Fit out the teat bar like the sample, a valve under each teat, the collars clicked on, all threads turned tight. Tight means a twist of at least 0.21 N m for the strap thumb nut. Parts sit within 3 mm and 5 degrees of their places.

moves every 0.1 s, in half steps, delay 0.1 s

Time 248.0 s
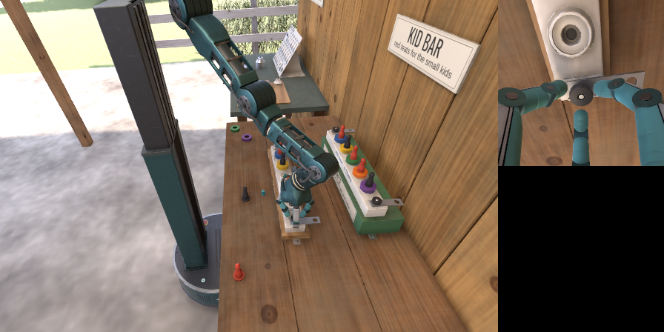C539 R529666387503600498591497460036t500473652i522513652m477513652e502582427

R500500500502388504500
R499500503501388502500
R497500504498388501500
R498500501498388501500
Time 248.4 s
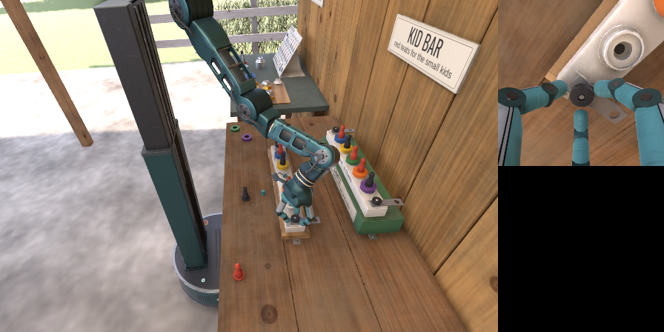C539 R529666387500600501591499542036t500473652i522513652m477513652e496596439

R498502501500388500500
R498502501500388500500
R498502501500388500500
R498502501499392498500
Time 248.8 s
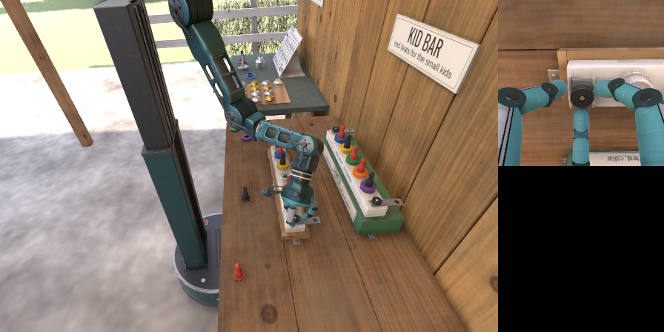C539 R529666387500600501527499596036t500473652i522513652m477513652e484606449

R498500501499402498500
R498500501499416498500
R499500498499450498500
hold
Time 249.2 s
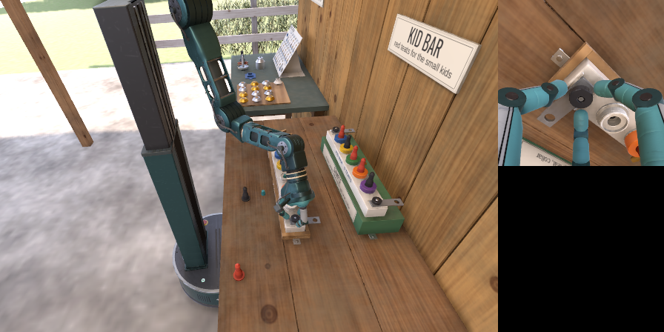C539 R529666387500600500461500592036t500473652i522513652m477513652e477609452

hold
hold
R501500502500498500500t500505500i496498500m504498500
R501502502
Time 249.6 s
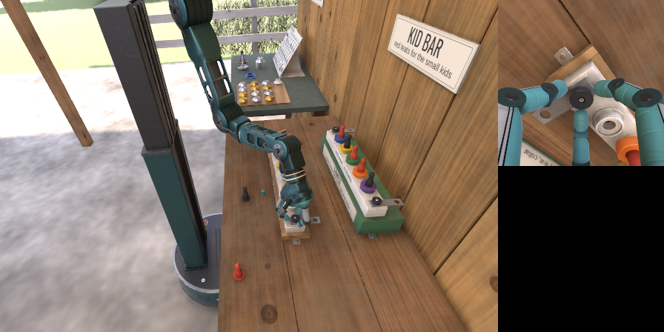C539 R529666387501600500458500591036t500473652i522513652m477513652e477609452

R501502502t500505500
R501500502501502502500t500505500i496498500m504498500
R500500500501500502500t500505500i496498500m504498500
R500500500500498500500t500505500i496498500
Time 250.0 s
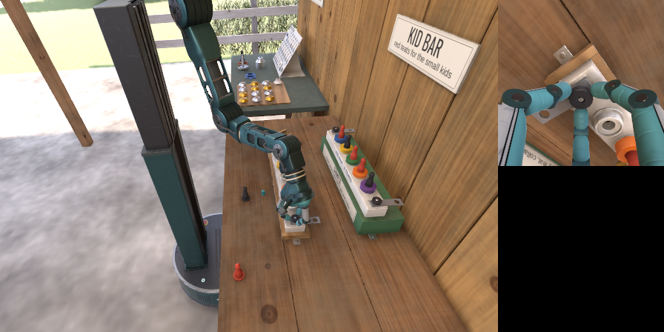C539 R529666387500600500458500591025t500480652i518511652m481511652e477609452

Rt500501499i499499499m501500499
R500500500500508500500t500516492i480488488m520489489
R500500500500538500500t500530480i464479470m536479471
R500500500500570500500t500539471i456475455m544475456
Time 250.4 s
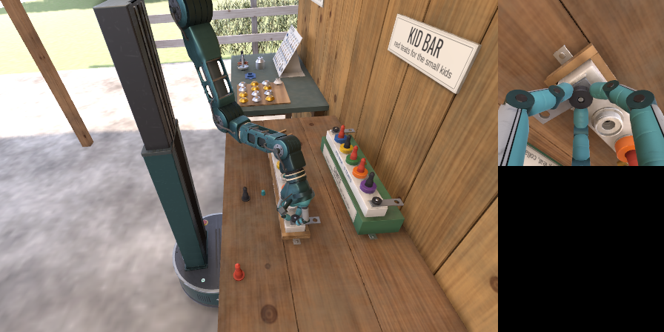C539 R529667387500600500463500593021t500481652i516509652m483510652e478609452

R500498500500594500500i457475457m543475457
R500498500500606500500t500536474i460477462m540477462
R502498499500612500500
R502498499501612502500t500538472i459476459m542476459
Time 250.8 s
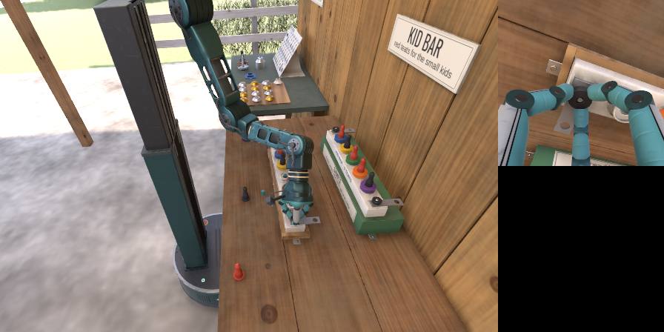C539 R529667388501600500533499594019t500482652i515509651m484509651e487604447

R501498497501612502500
R501498497500614500500
R499498498500614500500
R499498498500612500500
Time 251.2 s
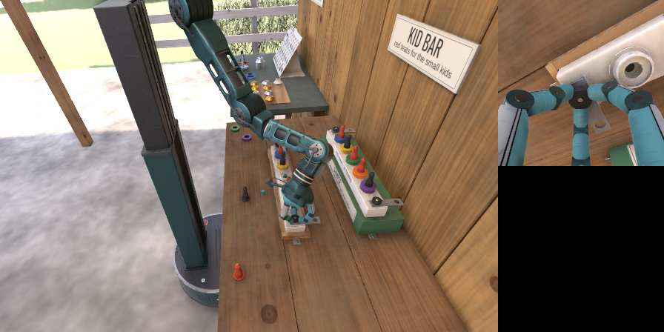C539 R529667388500600500593500536019t500482652i515509651m485509651e499592435

R499498498500612496500
R497496499497612490500
R497496499497614490500
R498496501500614491500
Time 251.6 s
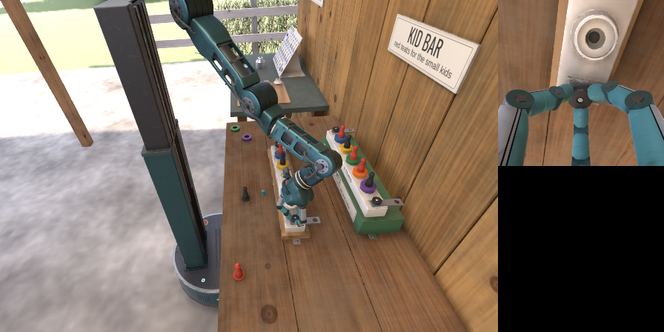C539 R529667387502600497589496455019t500482651i515509651m484509651e501582425

R498498501504614494500
R499498498507612496500
R499498498508614498500
R501500497507614501500
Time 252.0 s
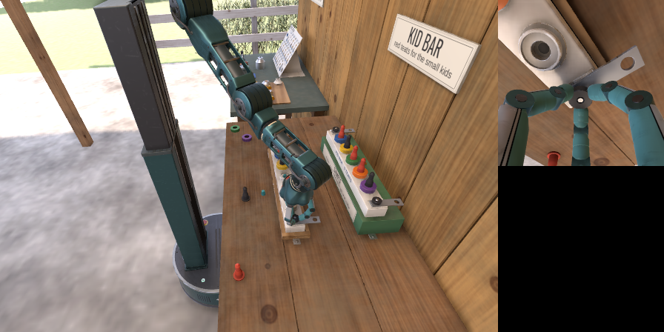C539 R529667387501600497524497403019t500482651i515509651m485509651e495582420

R499500498504614500500
R499498498501614497500
R498498501498614496500
R498498501496614497500
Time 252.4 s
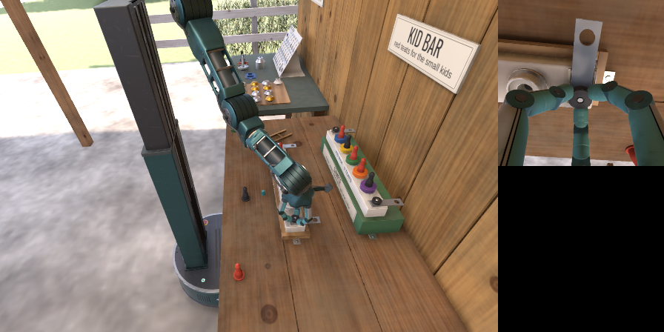C539 R529667387498600501443500418019t500482652i515509651m485509651e484595429

R500498500496614497500
R500498500498614496500
R498498501498614496500i459475460m541475459
R500498500497612499500i459475460m541475459
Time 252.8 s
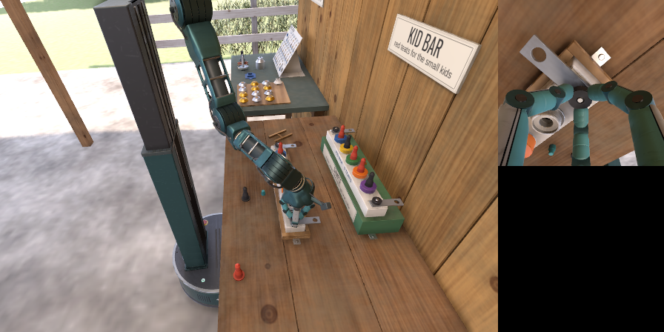C539 R529667387499600501401499489019t500482652i515509651m485509651e476606443

R500498500497602499500i459475460m541475459
R500496500496584497500i459475460m541475459
R502496499496550497500i460475460m541475459
R502496499497518499500t500536474i461476463m539476462
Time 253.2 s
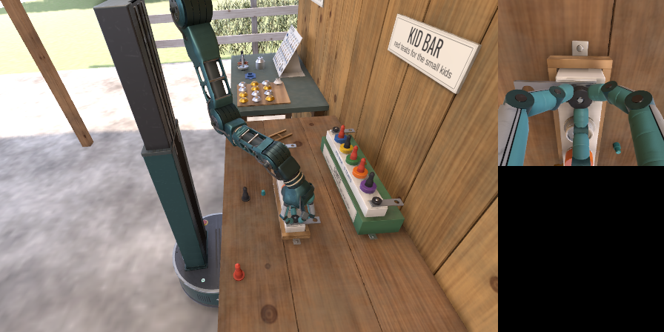C539 R529667388500600500416500555019t500482651i515509651m485509651e474609450

Rt500532479i466479471m534478470
R502496499500500500500t500528482i470480476m531480475
Rt500522488i476484484m524484483
R499496498500502500500t500508497i491494496m509494496
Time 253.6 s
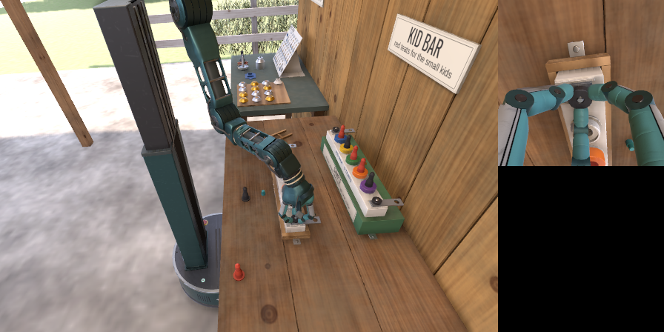C539 R529667388500600500418500558019t500481652i515509651m484509651e474609450

R499496498500504500500t500499500i499500500m500500501
R500496500500500500500i501500500m499500500
R500498500500488500500t500499499i501501499m499500499
R499498498500462500500t500499499i501501499m499501499
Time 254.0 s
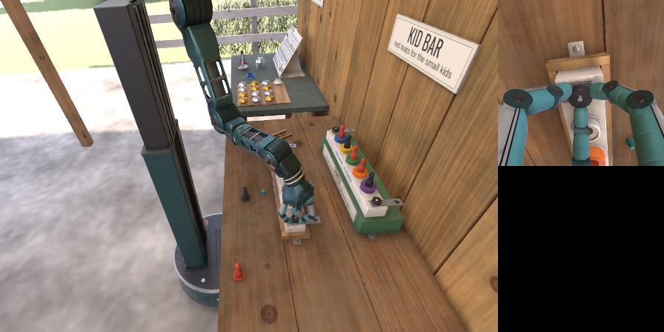C539 R529666387500600500417500556025t500479652i518510652m482510652e475609450

R497500499500432500500t500496499i504502499m497502499
R498500501500408500500t500494500i505503500m496503500
R498500501500394500500t500495501
R499500498500388500500i503502501
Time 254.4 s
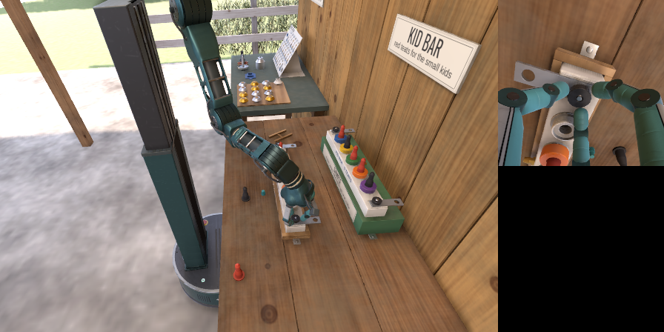C539 R528666387500600500400500495034t500474652i522513651m478513652e476606443

R501500497500388500500
R502498499500388500500
R502498499501388502500t500501500m499500501
R502500499501388502500
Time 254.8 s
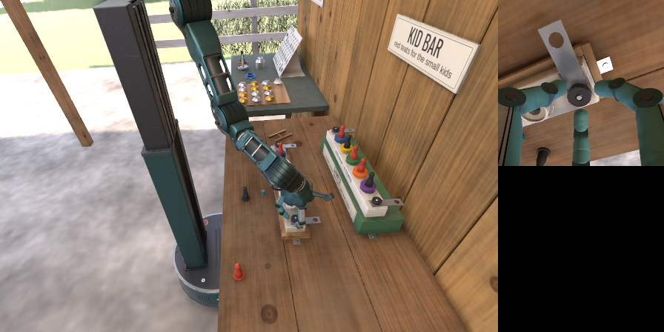C539 R529666387500600499439499421037t500473652i523513652m477513652e484595429

R501500502500388500500
R499498503497388499500
R499498503495388498500
R499498503492388497500
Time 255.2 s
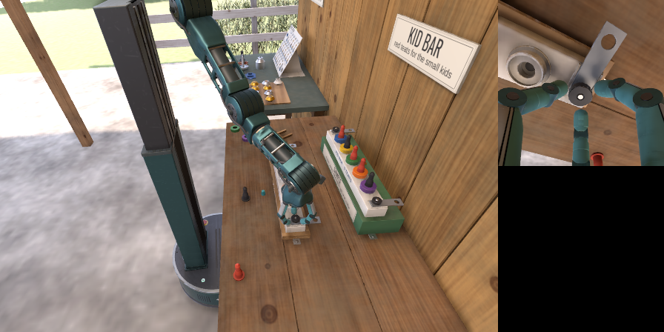C539 R528666387502600497519497402037t500474652i523513652m477513653e495583421

R502498504493388499500
R501500502497390504500
R500500500499390507500
R502500499502388508500
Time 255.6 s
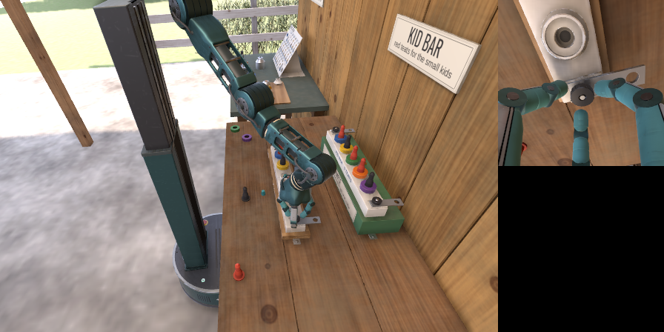C539 R529666387504600497586495450037t500474652i523513652m477513653e501582425

R503502501504388509500
R501502502503388505500
R498500501499388503500
R497500504498388501500
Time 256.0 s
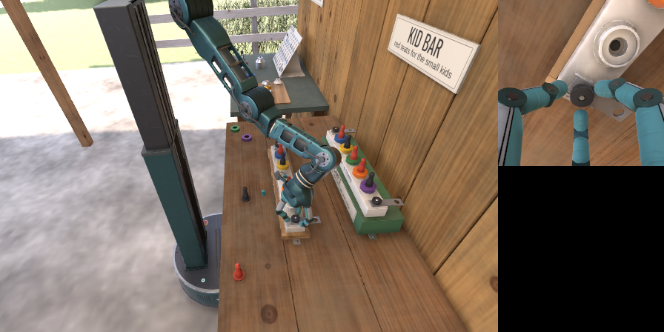C539 R529666387500600500595500532037t500474652i523513652m477513653e498592436

R499500503500388500500
R498502501500388500500
R498502501500388500500
R498502501500388500500
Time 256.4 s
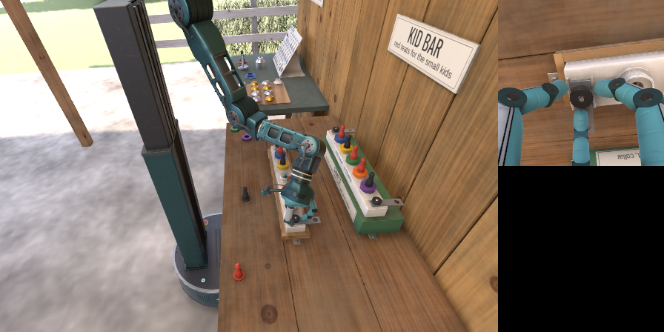C539 R529666387500600501538499592037t500474652i523513652m477513653e487604447

R498502501499390498500
R498502501499400498500
R499500498499416498500
R501500497499450498500
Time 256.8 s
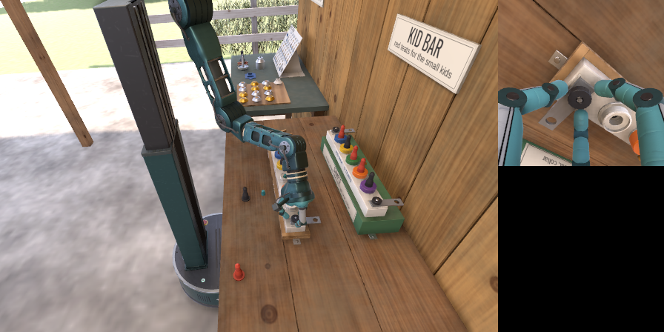C539 R529667387500600500465500594037t500474652i523513652m477513653e478609452

hold
R500500500
hold
hold
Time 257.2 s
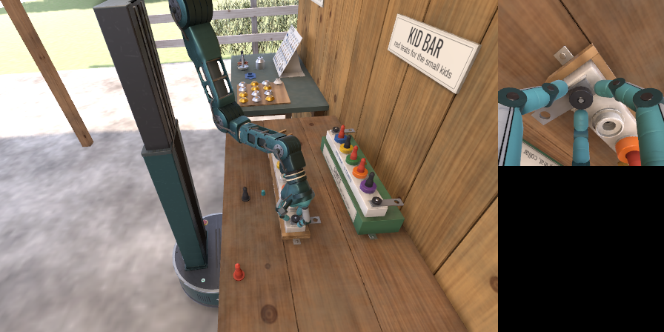C539 R529667387500600500458500591037t500474652i523513652m477513653e477609452

hold
R498500501
R499500503
hold
hold
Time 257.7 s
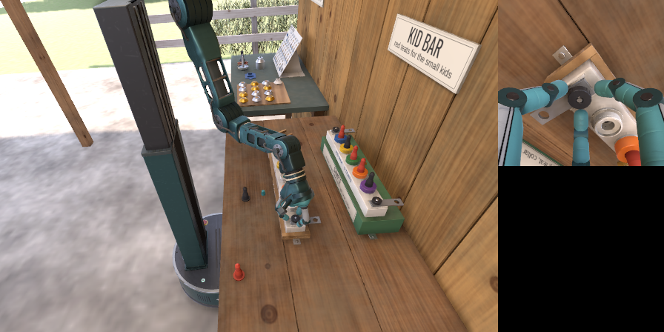C539 R529667388500600500458500591037t500474652i523513652m477513653e477609452

R500500500
hold
R500500500500498500500t500505500i496498500m505497500
R502500499
Rt500505500m505497500
Rt500505500i496498500m505497499
